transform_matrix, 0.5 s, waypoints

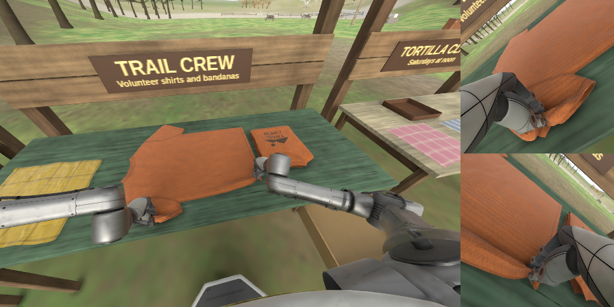R 562 -249 818, 0 0 -100, 100 -1 0, 0, tips 17 43 136, 26 56 136, 9 59 136, -11 51 132. L 456 240 818, 0 0 -100, -100 1 0, 0, tips 17 -44 135, 25 -57 136, 4 -55 135, -11 -52 132. Base. Head -12 45. Camera 132 -17 1446, 69 -15 -71, -21 -98 0
right matrix: 0.009 1.000 0.003 0.562 1.000 -0.009 -0.001 -0.249 -0.001 0.003 -1.000 0.818; gripper: 0.000; thumb: 0.017 0.043 0.136; index: 0.026 0.056 0.136; middle: 0.009 0.059 0.136; ring: -0.011 0.051 0.132
left matrix: -0.007 -1.000 -0.002 0.456 -1.000 0.007 -0.002 0.240 0.002 0.002 -1.000 0.818; gripper: 0.000; thumb: 0.017 -0.044 0.135; index: 0.025 -0.057 0.136; middle: 0.004 -0.055 0.135; ring: -0.011 -0.052 0.132
base: 0.000 0.000 0.000
head: -0.210 0.786

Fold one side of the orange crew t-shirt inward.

right matrix: 0.008 0.999 -0.031 0.563 1.000 -0.009 -0.005 -0.249 -0.006 -0.030 -1.000 0.826; thumb: 0.023 0.087 0.112; index: 0.020 0.032 0.124; middle: 0.006 0.044 0.129; ring: -0.011 0.052 0.132
left matrix: -0.007 -1.000 -0.019 0.459 -1.000 0.007 0.001 0.240 -0.001 0.019 -1.000 0.840; thumb: 0.023 -0.086 0.113; index: 0.020 -0.032 0.124; middle: 0.005 -0.043 0.129
head: -0.212 0.785
